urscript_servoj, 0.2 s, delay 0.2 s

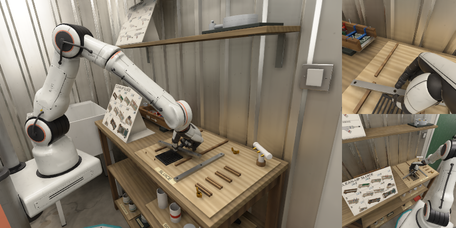R joints 63 26 108 36 64 -90, 438 -351 39, 4 48 -87, 96 -26 -9, 2, tips 18 52 175, 24 87 176, 9 64 89, -15 61 79, -31 59 72. Torso joints 478. Base. Camera -213 -814 483, 75 57 -33, 58 -81 -7
servoj([1.1009, 0.4592, 1.8816, 0.6214, 1.1194, -1.5704])
rq_move(251)
set_thumb([0.018, 0.052, 0.175])
set_index([0.024, 0.087, 0.176])
set_middle([0.009, 0.064, 0.089])
set_ring([-0.015, 0.061, 0.079])
set_little([-0.031, 0.059, 0.072])
set_torso([0.478])
set_base([0.000, 0.000, 0.0000])

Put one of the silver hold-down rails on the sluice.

servoj([1.1003, 0.4645, 1.8849, 0.6298, 1.1111, -1.5775])
rq_move(246)
set_thumb([0.019, 0.050, 0.175])
set_index([0.024, 0.088, 0.177])
set_little([-0.030, 0.059, 0.072])
